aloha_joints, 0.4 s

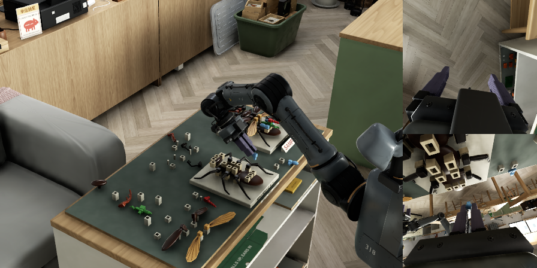R joints 157 39 94 86 35 96 10, 61 -652 988, -36 63 -69, -91 -40 10, 11. L joints 22 -10 -37 90 13 -115 26, 462 -37 707, 0 0 -100, 0 -100 0, 94. Torso joints 249. Base. Camera 1135 634 2110, -47 -70 -54, -84 55 2
[0.390, -0.181, -0.643, 1.573, 0.229, -2.001, 0.451, 1.00, 2.736, 0.679, 1.644, 1.499, 0.608, 1.669, 0.178, 0.12, 0.249, 0.000, 0.000, 0.000]

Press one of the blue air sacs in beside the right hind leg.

[0.390, -0.182, -0.643, 1.572, 0.229, -2.001, 0.451, 1.00, 2.653, 0.730, 1.687, 1.521, 0.607, 1.565, 0.184, 0.00, 0.249, 0.000, 0.000, 0.000]
